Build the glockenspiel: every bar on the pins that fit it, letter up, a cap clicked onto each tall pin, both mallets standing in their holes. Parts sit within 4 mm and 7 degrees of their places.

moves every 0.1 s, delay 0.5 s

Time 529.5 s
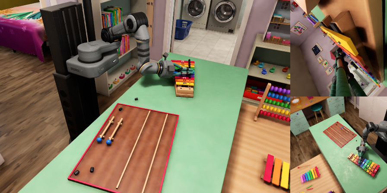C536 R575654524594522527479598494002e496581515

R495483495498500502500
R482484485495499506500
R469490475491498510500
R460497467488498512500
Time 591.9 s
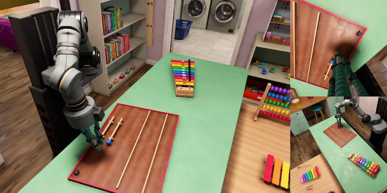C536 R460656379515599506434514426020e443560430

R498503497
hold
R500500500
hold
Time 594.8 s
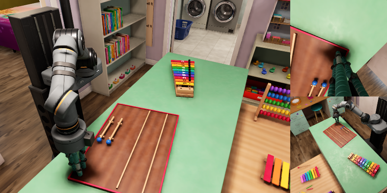C536 R449665362499600501437500423020e442571416

R515481517502502495500
R526484530504503492500
R533488539505503490500
R536493542506503490500
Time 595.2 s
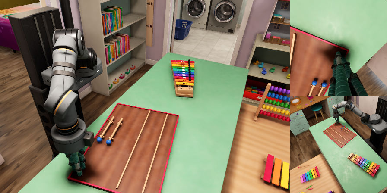C536 R449665362499600501437500423016e442571416

R536496543507504490500
R537497543507504489500
R537496543507504489500
R536496543507503489500e508495521
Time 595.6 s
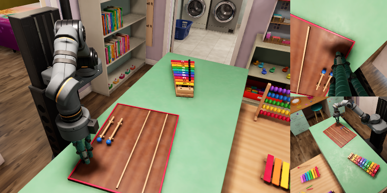C536 R457658371508600504434508425015e442565422

R536496542507503490500
R537497542507504490500
R537497542507503490500
R536497543508503489500
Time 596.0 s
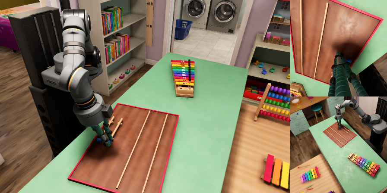C536 R473656389524596511433525430015e446559432

R536496543508503490500
R536496542507503490500
R537497542507503490500
R536497542508503490500
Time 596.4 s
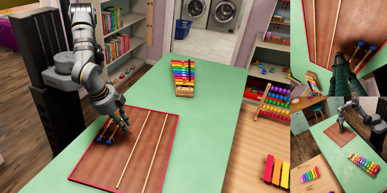C536 R489654408539590518434541437015e449557442

R536497543508503490500
R537497543508503490500
R537497543508502490500
R536497542508502490500
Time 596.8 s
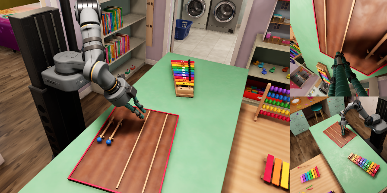C536 R504653426553581525439557446015e453555449

R536497542508502490500
R536496542508502490500
R536497543508502490500
R536497542508503491500
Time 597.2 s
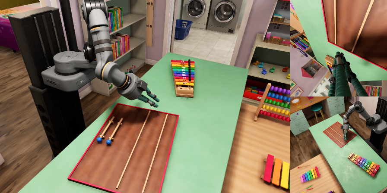C536 R520651445565569531446571456015e458555456

R537497542508502491500
R537497543508502490500
R537497543508502490500
R536496542508502490500
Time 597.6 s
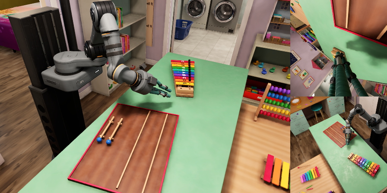C536 R536650462575555536455583466015e465558461

R534497541508501491500
R531498537507501492500
R523503527505501494500
R513506516503500496500
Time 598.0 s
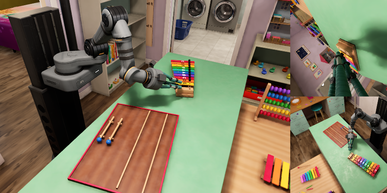C536 R552649481583540539466592478015e475564468

R505505506502500497500
hold
R500500500
hold
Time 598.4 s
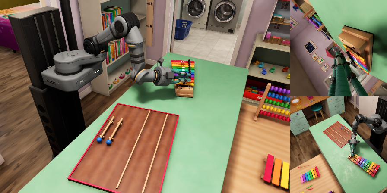C536 R566648497588525541477597489015e485573477

hold
hold
hold
hold
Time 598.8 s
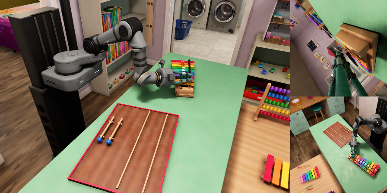C536 R568650499589521541480598491015e489578478

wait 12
R502504501501499498500
R502508501502499496500
R502510501
R500508500
R499507500500500499500
R498508499
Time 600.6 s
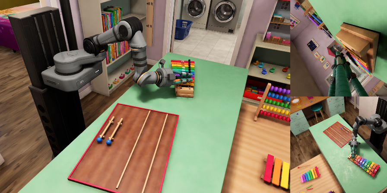C536 R568650499589522541480598491015e489578478

R498510499499500502500
R497511499498500504500
R497511499
R498511500499500503500
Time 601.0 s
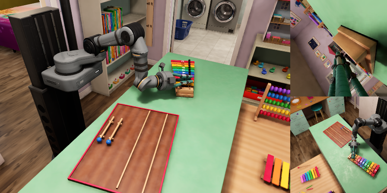C536 R568653499589517542484598493015e491584477

R499506500500500502500
R500499500500500501500
R500498500500500500500
hold
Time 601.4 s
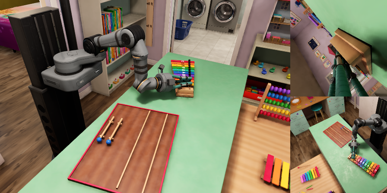C536 R568656499589518542484598492015e492586476

hold
hold
hold
R500498500500500499510
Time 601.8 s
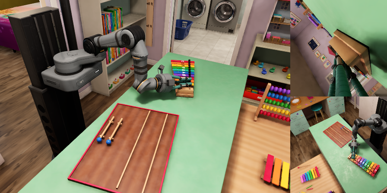C536 R568657499589518542484598492015e492586476

R500499500500500499505
hold
R500500500
R500492500
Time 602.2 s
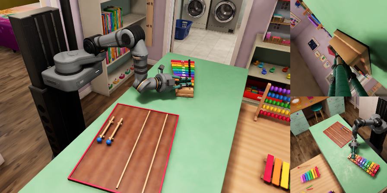C536 R568657499589518542483598492015e492586476

R500484502500501501500
R503481513500506502500
R505483527500512502500
R506489538500516501500
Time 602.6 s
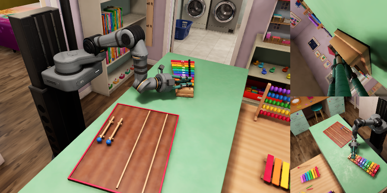C536 R568656499589518542484598492020e492586476

R506495541499518501500
R507498539499518501500
R506500536500517501500
R503504525500513501500
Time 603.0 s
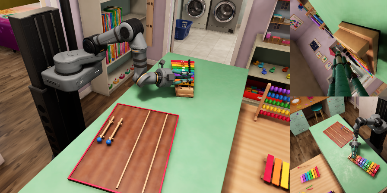C536 R569650502591519537482598494020e490580480

R501508514500509501500
R501507504
hold
hold
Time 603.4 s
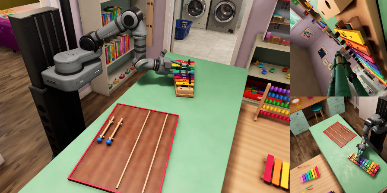C536 R572647519597521513479598497020e490575508

hold
hold
hold
hold
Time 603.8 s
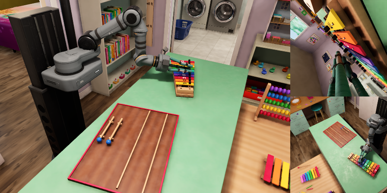C536 R572650524598522503478598500020e490576523

R500505500500501500500
R499511500499501500500
R499513500
R500511500
R500508500
R500506500
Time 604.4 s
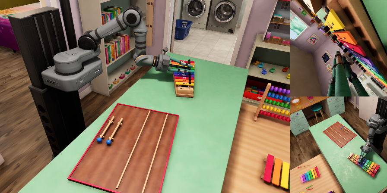C536 R572650524598522503478598500020e490576523

hold
hold
hold
R500500500501500500488
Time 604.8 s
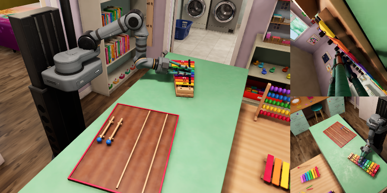C536 R572655524598522502478598499020e492580523

R500501500
hold
hold
hold
hold
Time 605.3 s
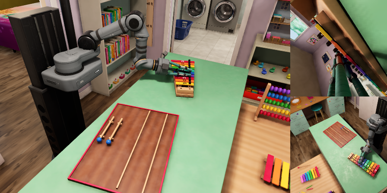C536 R572656524598522502478598499020e493582523

R500498501
R500496501
hold
hold
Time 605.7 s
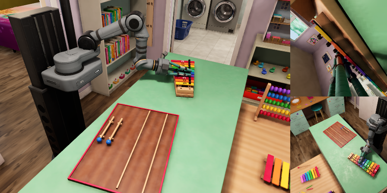C536 R572656523598522502478598500016e493582523

hold
R500496501
hold
hold
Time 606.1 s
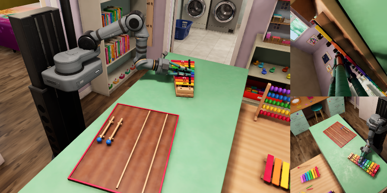C536 R572656523597523502477597500016e493582523

hold
hold
hold
hold
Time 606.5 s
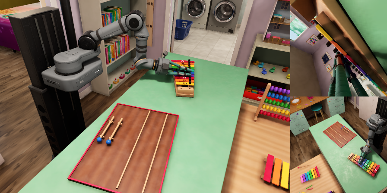C536 R572656524597523502478597500016e493581523

hold
hold
hold
hold
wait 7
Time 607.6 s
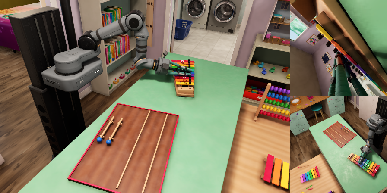C536 R572656524597522502478597500016e493581523

hold
hold
hold
hold
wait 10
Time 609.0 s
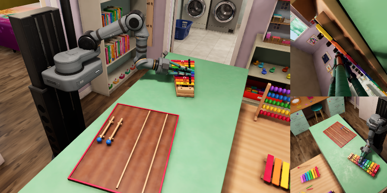C536 R572656524597522502478597500016e493581523

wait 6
R499499500500500499510
R499500500500500499505
hold
R499501500
R500494499500500501500
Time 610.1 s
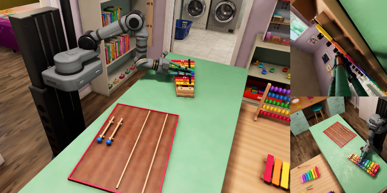C536 R572656524597522502478597500016e493581523

R498486496498500503500
R490484484494499506500
R482488471490497508500
R478494461488496510500
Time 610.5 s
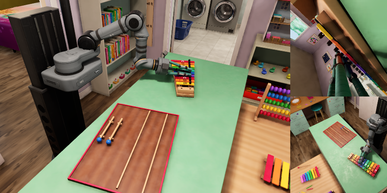C536 R572655524598521502479598500021e493582523

R477499459486495511500
R476501459486494511500e475478470
R475502460486494511500e471481476
R474502460486493511500e470483480
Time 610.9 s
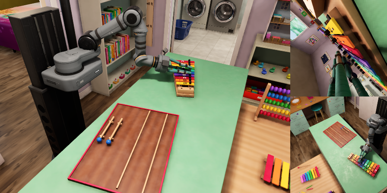C536 R570651521597526501474597496021e489574521

R474502460486493511500
R474502460487493511500
R473503461488492511500
R473502462488491511500
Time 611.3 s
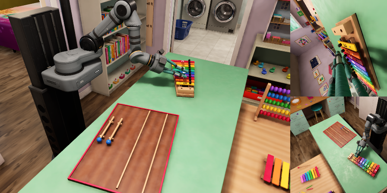C536 R560650505592540502461589475021e480563508

R472502463488491511500
R472502464488491511500
R472502464489490512500
R471502464490490512500
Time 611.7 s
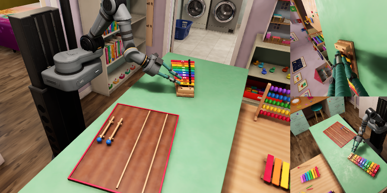C536 R549650488584555502452575454021e469556499

R470502465490489511500
R469502467490488511500
R468502467491488511500
R467503468492488511500
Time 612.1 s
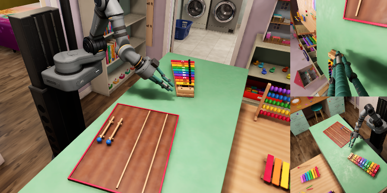C536 R537651472574568501449557435021e463550492

R466503469492488511500
R466503471492487512500
R465502472493487512500
R464503472494486512500
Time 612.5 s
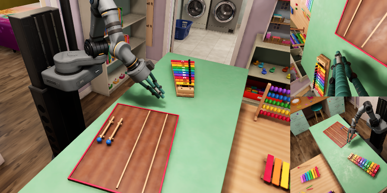C536 R524652457561579501453537420021e458547485

R463503473494486511500
R463503474494486511500
R463502475495486512500
R463503474496486512500
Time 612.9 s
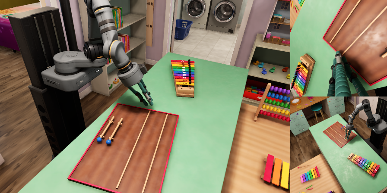C536 R509653444547588501465520409021e455545478

R463503474496486512500
R462503474497485512500
R463503475498485511500
R465503475498486511500
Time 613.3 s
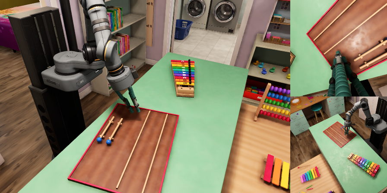C536 R493654432532595501482507402021e452545471

R468504477498488510500
R477507484499491508500
R487509491500494505500
R495506497
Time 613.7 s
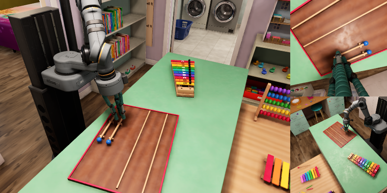C536 R477655421516599501503500400021e450546464

R499502500499499501500
hold
hold
hold
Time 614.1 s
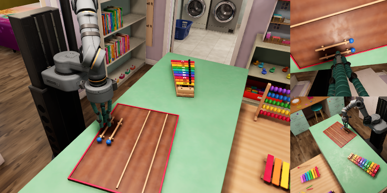C536 R464657411502600501521500402021e449548456

hold
hold
R501504499500500500511
R501509499
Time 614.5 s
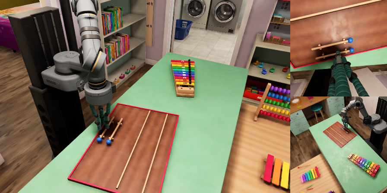C536 R462658411500600500524500403021e449548454

R501512499
R501511500
R500509500
R500507501
hold
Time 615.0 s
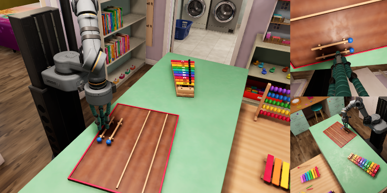C536 R463659411500600500524500403021e449548454

hold
hold
R500500499500500500477
hold
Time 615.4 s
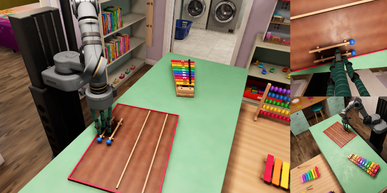C536 R463664410500600500524500403032e450550451

R500500500
hold
hold
hold
